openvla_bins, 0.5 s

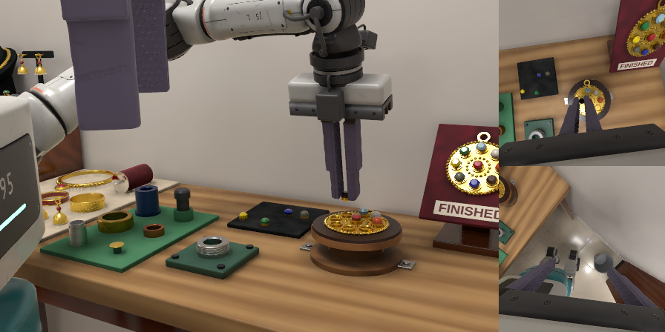R -62 -44 299, 3 97 24, 5 24 -97, 128. L 138 33 804, 13 90 43, 88 10 -47, 12. Base. Camera 331, -3 -97 -24

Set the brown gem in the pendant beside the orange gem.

128 128 128 128 128 128 255 143 150 99 128 133 129 0 128 128 128
